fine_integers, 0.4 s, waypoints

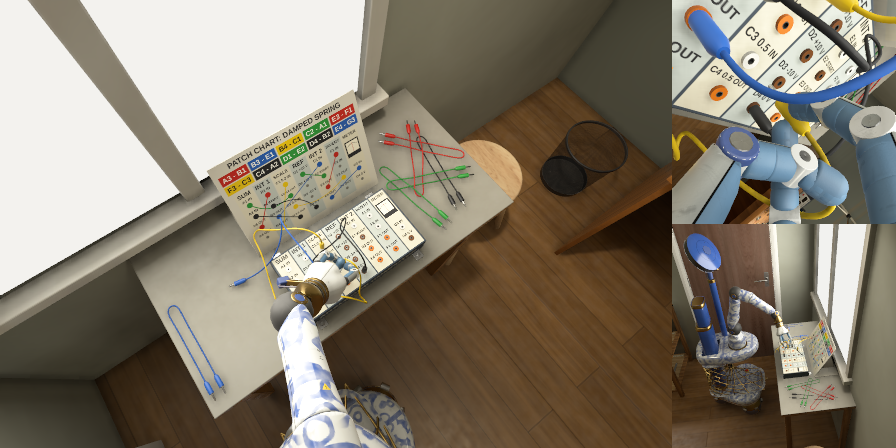R 456 -254 108, 24 -60 -76, 29 -70 65, 19, tips 0 28 102, 12 5 146, -9 6 145. Base. Camera 264 -94 995, 30 -22 -93, -58 -82 1
45582,-25431,10812,23944,4756,1599,1877,0,2836,10217,1184,532,14612,-903,595,14503,0,0,0

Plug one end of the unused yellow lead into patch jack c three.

45563,-25376,9920,23970,4715,1618,1548,0,2824,10198,-731,367,13657,928,373,13526,2,0,-2
